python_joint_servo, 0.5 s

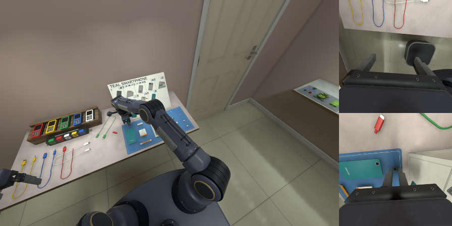R joints -23 83 -3 37 -16 69 -61, 623 53 25, 0 0 -100, 100 1 0, 16. L joints 31 4 -5 101 -17 63 -30, 324 470 225, 0 0 -100, 0 -100 0, 110. Torso joints 528. Base. Head -24 50. Camera 44 -29 736, 59 -26 -76, -40 -92 0
right.servo_j([-0.406, 1.443, -0.059, 0.650, -0.287, 1.200, -1.057])
right.gripper.move(0.016)
left.servo_j([0.547, 0.072, -0.092, 1.769, -0.305, 1.106, -0.526])
left.gripper.move(0.110)
torso.move(0.528)
base.move(0.000, 0.000, 0.000)
head.move(-0.415, 0.870)

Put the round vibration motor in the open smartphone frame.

right.servo_j([-0.399, 1.460, -0.060, 0.649, -0.289, 1.182, -1.059])
